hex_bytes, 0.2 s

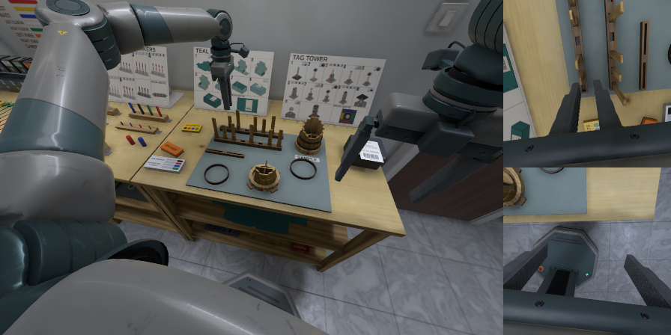R 250 276 192, 0 100 0, 93 0 -38, 128. L -100 366 659, 1 100 -2, -17 -2 -98, 22. Base. Camera 521, 0 76 65, 100 0 0

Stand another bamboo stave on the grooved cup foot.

8008008008008008000007D07CE8177FE80982CD2F800800800
